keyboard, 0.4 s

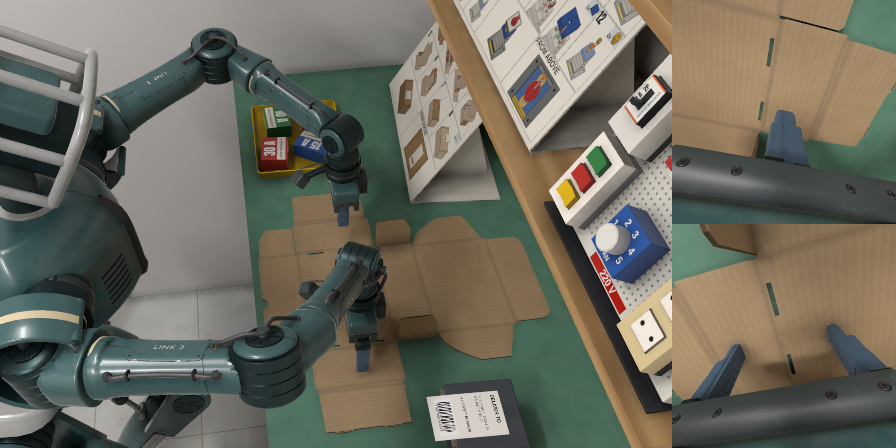R 42 1111 783, 1 100 0, -13 0 99, 96. L 17 1065 1038, 2 100 -1, -13 2 99, 0. Base. Camera 1946, 0 72 69, 100 0 0

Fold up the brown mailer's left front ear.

L> a60 f17 w28
